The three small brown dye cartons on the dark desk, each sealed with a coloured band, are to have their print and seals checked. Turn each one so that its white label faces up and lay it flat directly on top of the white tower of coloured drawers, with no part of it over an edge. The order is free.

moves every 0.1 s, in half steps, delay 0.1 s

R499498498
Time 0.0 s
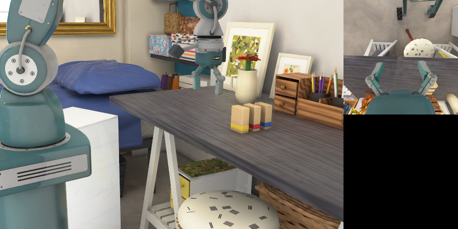C514 R524544482500600499441500581070

B504499499
B514497497
B527493495
B539490492
B549487490
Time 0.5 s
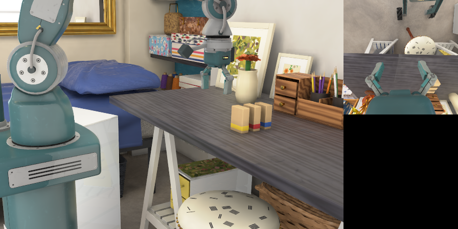C514 R531544484500600499442501581070

B556486489
B559485488
B559485488
R499496499 B556486488
B550487489
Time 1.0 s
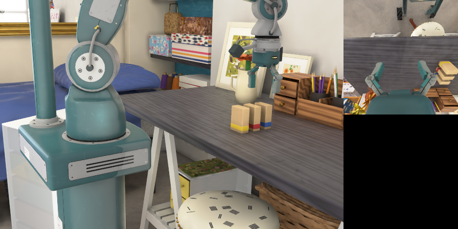C514 R558544489500600499445501584070

B540490492
B529493494
B516496496
hold
hold
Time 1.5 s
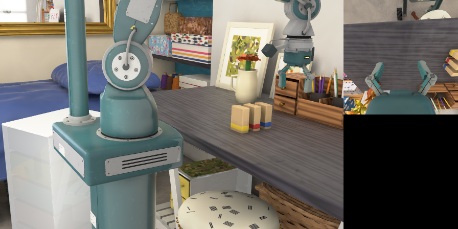C514 R578544492500600499448500585070

hold
hold
hold
R495504530500480506500
R493512559501460513500
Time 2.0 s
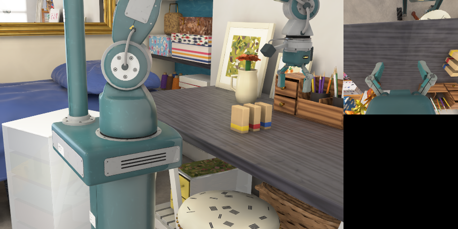C514 R578544493500600499448500585070

R493512565503446517500
R491510559504438521500
R491510556505436523500
R492508555507436521500
R494508554510436521500
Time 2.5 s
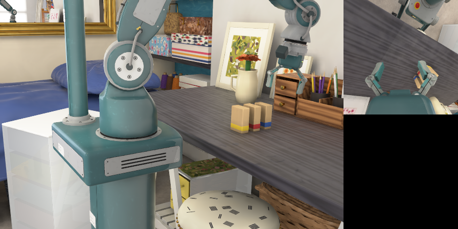C514 R576548510482598497411485544070

R494508554511436523500
R495506555512436524500
R496506554514436523500
R498506555517436523500
R499506557517438523500
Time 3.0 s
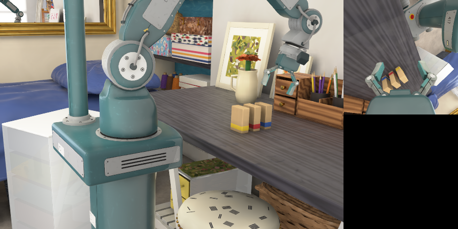C514 R575551526464593490409463483070

R501506558518438524500
R503508558521438524500
R505508559521440524500
R506508561522440526500
R508508562525442526500
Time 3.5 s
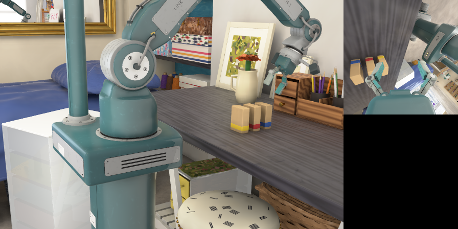C514 R576553542451585481445453431070

R509510564527442524500
R509512567527442524500
R510514568528442526500
R513518571531444526500
R514520572532444525500
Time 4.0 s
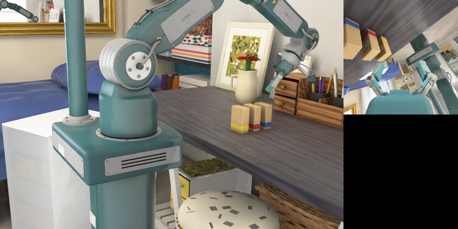C514 R579557561444578472503468405070

R519524574534446520500
R520526575531452515500
R520526567524466507500
R520524553517480497500
R515514530510492496500
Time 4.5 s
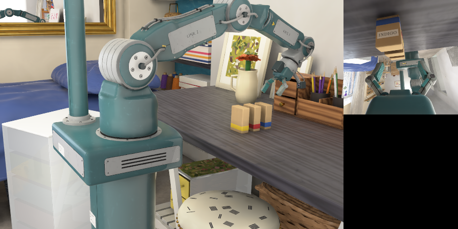C514 R584564581446578468546495411070

R505504511506498497500
hold
R500496497
hold
hold
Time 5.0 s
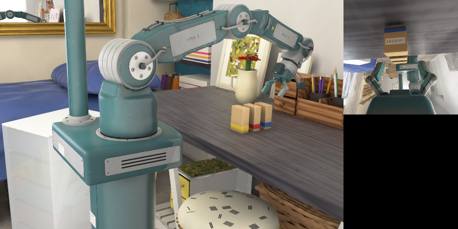C514 R586566584448580469548497412070

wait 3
R499494496
hold
R499494496
hold
hold
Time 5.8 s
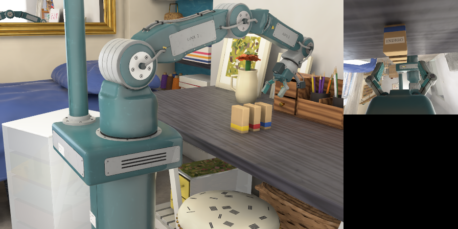C514 R586566584448580469548497412070

R482512498
R469528500500498503500
R472544500501498501500
R480552497
R487550496
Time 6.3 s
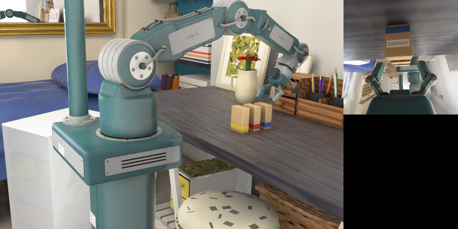C514 R582570584448579469548498413070

R493544496
R496534496
R496522496
R497510497
R500504497
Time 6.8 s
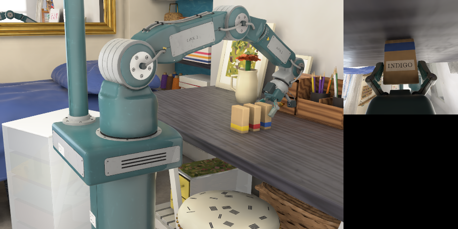C514 R579583584448580469548498413070

R500500497
hold
R499496499500500500460
R499496499500500500460
R500496497501500499460
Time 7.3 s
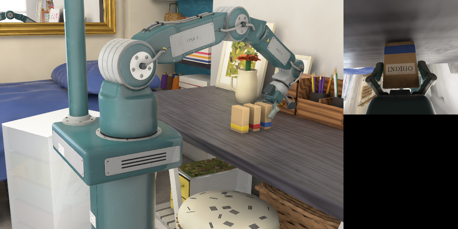C514 R579584584448580469548498413069

R500498497501500499490
R499498496500500500490
R499498496500500500490
R500498497500500500490
hold
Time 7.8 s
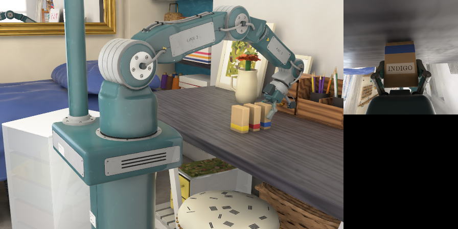C514 R579584584448580470548498413058

hold
hold
hold
R499468499
R497436500501500499500
R490410504503498492500
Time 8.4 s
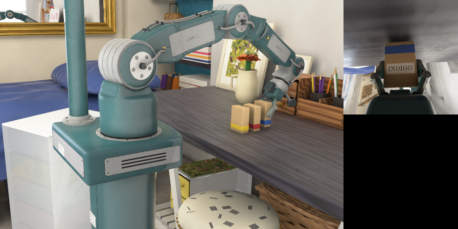C514 R579582584448580469548498412058

R479402510504494485500
R460404516505490479500
R442414518505486476500
R429426516505480473500
R422438517505478470500
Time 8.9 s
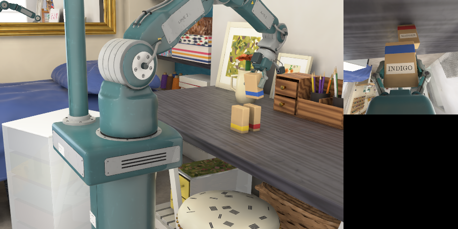C514 R571558587463588470554494416058

R418450519506476472500
R415460519509474475500
R413468520509474477500
R413476520510472479500
R413482520512472480500
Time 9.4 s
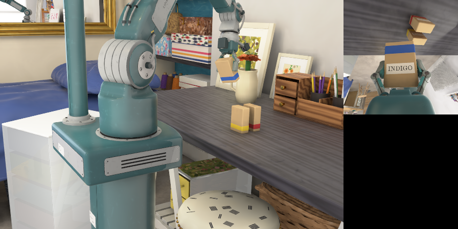C514 R548546593494595471569483430058

R413486520513472482500
R415490521514470483500
R415494521514468486500
R415498521516468487500
R413502520514468489500
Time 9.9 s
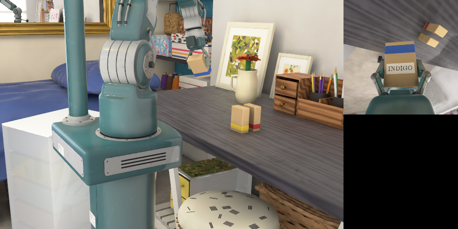C514 R522544600519597486585477452058

R411504520516468490500
R411506520516468493500
R409506518516468493500
R409510518516468496500
R408512517516466499500
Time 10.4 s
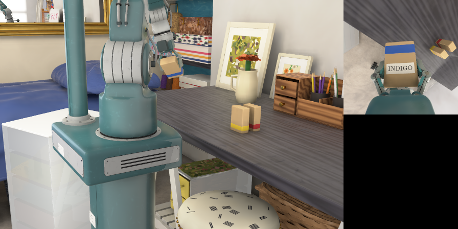C514 R497546606528596508594474476058

R406516516516466499500
R404518513517466500500
R404520510514466503500
R402522508513466504500
R401526507514464506500
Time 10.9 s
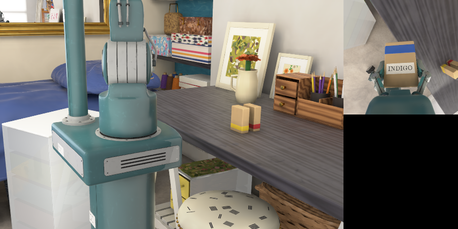C514 R474551610523593528597475501058

R399528506513464507500
R401530504513466510500
R401534504511466511500
R401538504511466514500
R401540504510468516500
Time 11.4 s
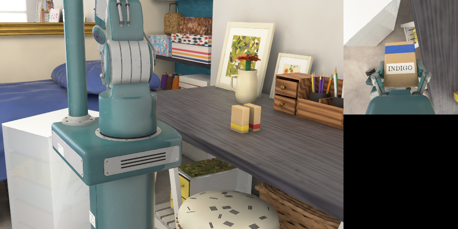C514 R443561612503590544592481533058

R402540506508468517500
R404542510508468520500
R405546514510470521500
R405546520511472523500
R406544527514474523500
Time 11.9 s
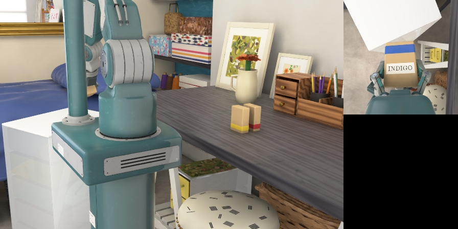C514 R416574615474584548581492558058

R409542533514474523500
R412540541514476526500
R412536544514476526500
R413534545514478526500
R417532541512482521500
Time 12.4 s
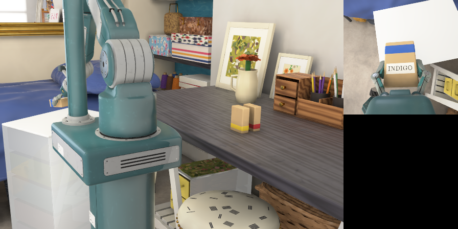C514 R390585625445569547566501575058

R425534531511484514500
R443538519508490509500
R465538509503494506500
R486522505
R499506501
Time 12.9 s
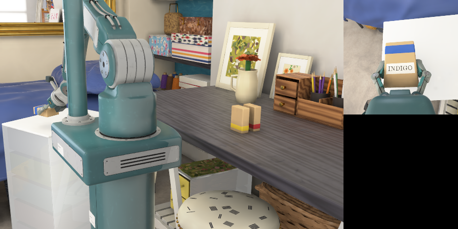C514 R374596631433561544557503582058

hold
hold
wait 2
R503496500
R504496501
hold
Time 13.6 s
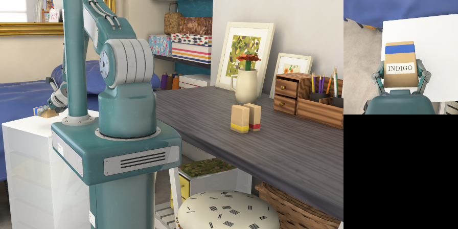C514 R374596631434560544557503582058

hold
hold
R503522500
R504544501
R503550500
R501540499
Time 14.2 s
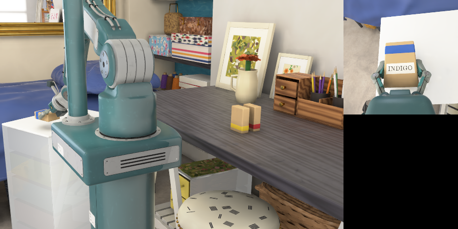C514 R374601632434561544557503582058

R500530497
R503522497
R501510499
hold
hold
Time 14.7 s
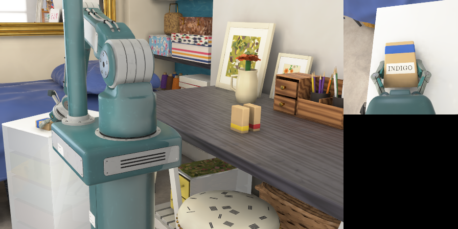C514 R374609632433560544557503582058

R501500499501500499512
hold
R500496497
R500492497
R501476499
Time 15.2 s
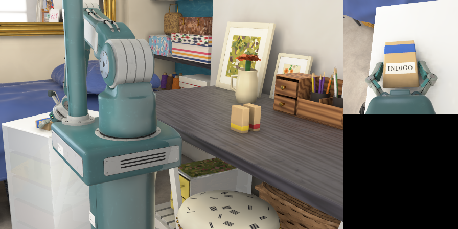C514 R375610632434561544557502582070

R501460499
R501442499
R500436497
R499456499
R500484497
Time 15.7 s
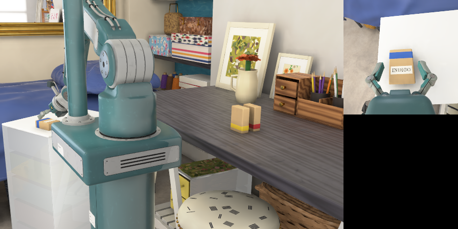C514 R375598632434560544557502582070

hold
hold
R517474495500504500500
R540452486499506499500
R567460471493512493500
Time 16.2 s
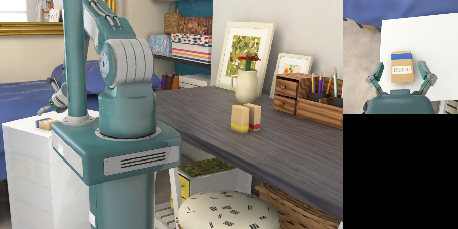C514 R376595631434561545558502581070

R586482456486516488500
R591494445483518486500
R591502439483520483500
R589506436482520481500
R590504438480520480500
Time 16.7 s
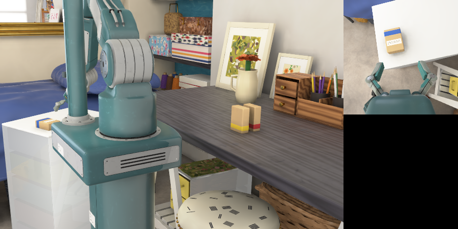C514 R398590620448572546570504572070

R593502441480522480500
R594500442480522480500
R596496443479524481500
R596490449479526481500
R595488455479526481500
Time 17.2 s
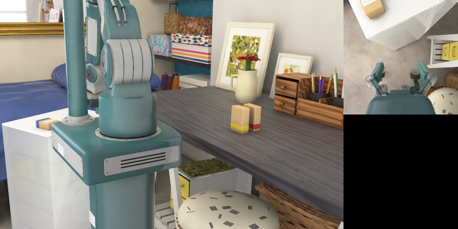C514 R421591605469586541582502557070

R595486458479526481500
R594484465480528483500
R594480470483530483500
R594478476483530483500
R591478479483530483500
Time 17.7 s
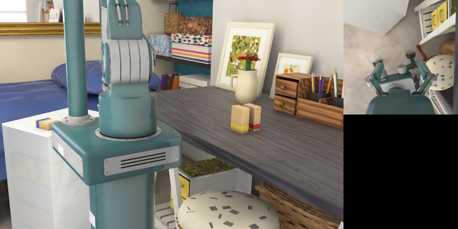C514 R449587594494596528595496532070

R589476483483532486500
R588476484483532486500
R586476486483532488500
R585476487483534488500
R584474486483534491500
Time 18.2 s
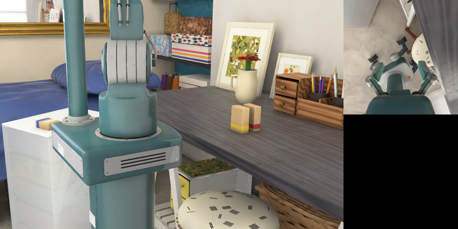C514 R473581589513598512599487505070

R581474486483532494500
R578476486483532497500
R578478486482534498500
R577478484482534501500
R575480486482532504500
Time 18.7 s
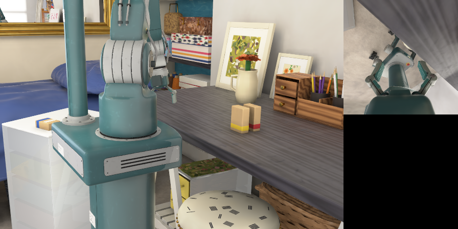C514 R495575585517598491595481477070

R572480486482532504500
R570480485483532505500
R570482485483532508500
R568482487483530511500
R568484487484530512500
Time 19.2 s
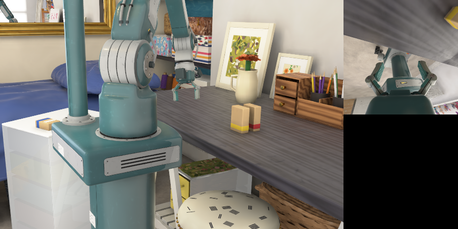C514 R513571582507596473587481454070

R568484487486530514500
R568486490486528517500
R568486490487528518500
R569488491488528520500
R571488493490526521500
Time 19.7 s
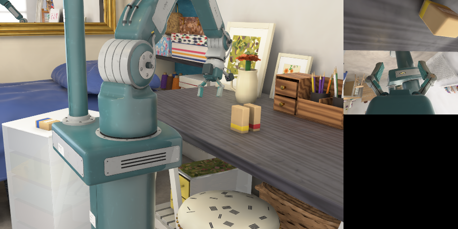C514 R534567579481590460572484432070

R576490493491526525500
R579492493494526525500
R586496494498524521500
R589500497503520514500
R579502498506514506500
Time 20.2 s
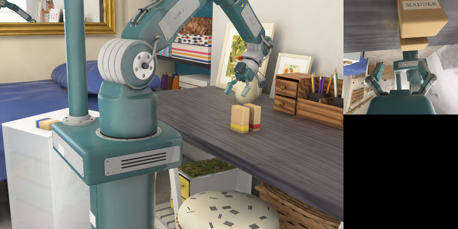C514 R556565578453580462555493417070

R562502501504510499500
R537500501503506497500
R516500499503502497500
R503498497
hold
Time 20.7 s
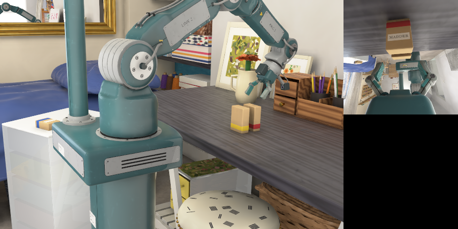C514 R570566578448580469548497412070

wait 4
R497496497
hold
hold
hold
R497524497501502501500
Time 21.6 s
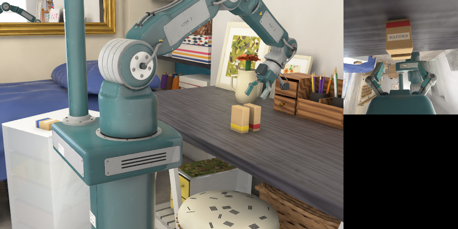C514 R570566578449580469548497412070

R493552496
R492564494
R492558494
R494546494
R496532496
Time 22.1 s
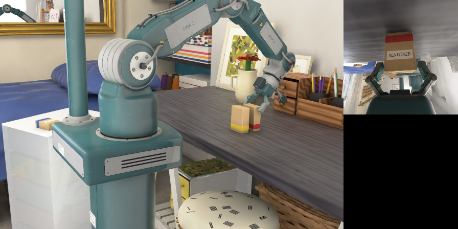C514 R569579577448580470547498412070

R497516497
R497504497
hold
R500498497
R500498497500500500460
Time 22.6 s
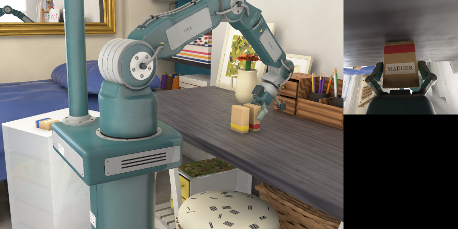C514 R568584577448580470548498412070

R500498497500500500460
R499496499500500500460
R499496499500500500460
R499498499500500500490
R500498497501500499490
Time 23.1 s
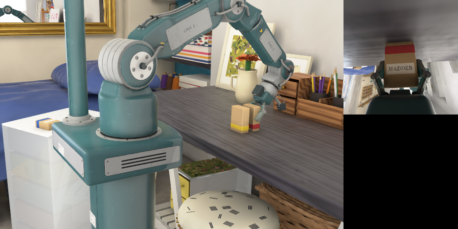C514 R568584577448580470548498412058

R500498497501500499490
R500498497500500500490
hold
hold
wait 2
R499466499
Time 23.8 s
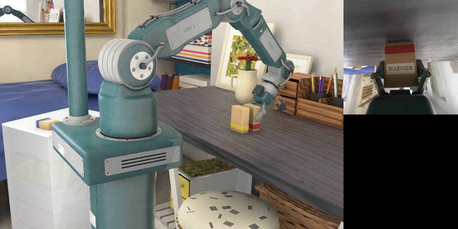C514 R568584577448580470548498412058

R497434500503500497500
R490410510504496487500
R480406520505490479500
R466418525503484472500
R453436526502480470500
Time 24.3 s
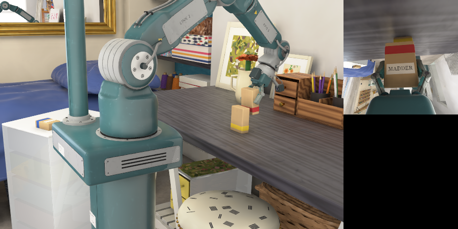C514 R567570579454584470549496413058

R446450527502478470500
R443460527505476470500
R439468529506476472500
R437472530507474473500
R435478530507472476500
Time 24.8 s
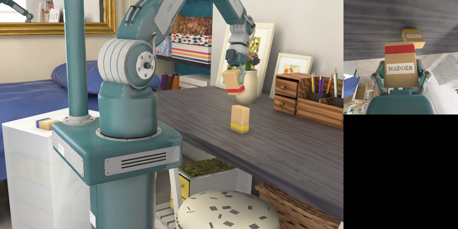C514 R553556587485593467563483424058

R433482532509472477500
R432486533512472478500
R430488534513472479500
R427492534513470482500
R426494536512470483500
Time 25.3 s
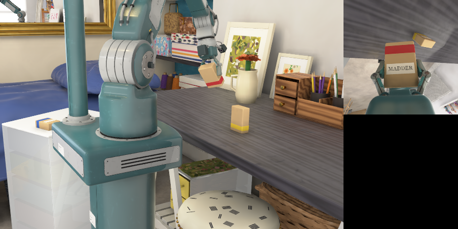C514 R533551598517596478577473443058

R423498536514468486500
R420500536516468488500
R417502533517468489500
R416506531516466490500
R413508531516466493500
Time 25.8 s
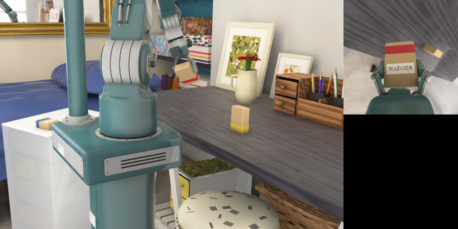C514 R511552608534594498587467464058

R412510530516466496500
R409512527517466497500
R406514524516466499500
R405516523516464502500
R404522521514464503500
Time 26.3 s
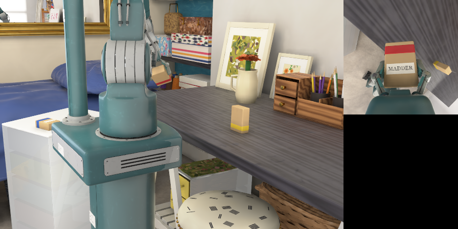C514 R489555616536591521593466486058

R402524517514464506500
R402526514511464509500
R402530511511466511500
R402532511510466513500
R405534511507466516500
